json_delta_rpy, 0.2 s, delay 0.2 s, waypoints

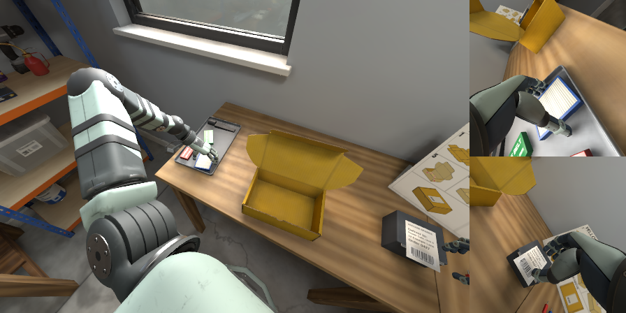R 458 -311 170, 18 9 -98, 88 42 21, 40, tips 12 13 104, 17 66 105, 3 65 105, -11 66 102. L 398 430 16, 2 1 -100, -43 90 0, 81, tips 12 9 104, 18 -87 105, 3 -87 105, -11 -88 102. Base. Head 37 52. Camera 113 46 624, 49 38 -78, 61 -79 0

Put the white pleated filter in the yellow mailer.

{"right": {"rotation": {"roll": 0.1, "pitch": 0.0, "yaw": 0.0}, "thumb": {"thumb_x": 0.2, "thumb_y": 0.9, "thumb_z": 0.0}, "index": {"index_x": 0.1, "index_y": -0.3, "index_z": 0.0}, "middle": {"middle_x": 0.0, "middle_y": 0.1, "middle_z": 0.0}, "ring": {"ring_x": 0.0, "ring_y": -0.3, "ring_z": 0.0}}, "left": {"position": {"x": 0.0, "y": -0.1, "z": 0.6}, "rotation": {"roll": 0.0, "pitch": -0.1, "yaw": 0.0}, "grip": 0.82, "thumb": {"thumb_x": 0.0, "thumb_y": -11.8, "thumb_z": 1.2}, "index": {"index_x": 0.0, "index_y": 10.6, "index_z": 1.2}, "middle": {"middle_x": 0.0, "middle_y": 8.1, "middle_z": 0.0}, "ring": {"ring_x": 0.0, "ring_y": 9.3, "ring_z": 0.0}}, "base": {"forward": -0.1, "left": -0.2, "turn_left": 0.0}}
